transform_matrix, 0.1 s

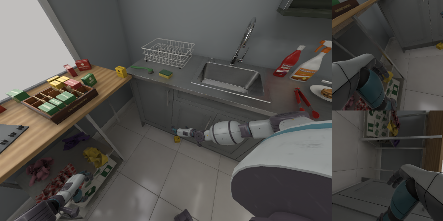R 604 -443 540, 73 -37 -57, 45 89 0, 96, tips 21 -1 153, 29 116 154, 5 116 154. L 498 271 681, 0 1 -100, -94 35 0, 66, tips 22 -15 153, 30 -101 155, 5 -101 154. Base. Head -32 48. Camera 199 -42 1400, 57 -35 -74, -53 -85 0
right matrix: -0.511 0.452 0.731 0.604 0.261 0.892 -0.369 -0.443 -0.819 0.003 -0.574 0.540; gripper: 0.096; thumb: 0.021 -0.001 0.153; index: 0.029 0.116 0.154; middle: 0.005 0.116 0.154
left matrix: -0.346 -0.938 0.002 0.498 -0.938 0.346 0.011 0.271 -0.011 0.001 -1.000 0.681; gripper: 0.066; thumb: 0.022 -0.015 0.153; index: 0.030 -0.101 0.155; middle: 0.005 -0.101 0.154
base: 0.000 0.000 0.000
head: -0.557 0.839

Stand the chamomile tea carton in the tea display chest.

right matrix: -0.511 0.452 0.731 0.603 0.261 0.892 -0.369 -0.443 -0.819 0.003 -0.574 0.536; thumb: 0.021 0.000 0.153; middle: 0.006 0.116 0.154
left matrix: -0.346 -0.938 0.003 0.497 -0.938 0.346 0.011 0.271 -0.011 0.001 -1.000 0.677
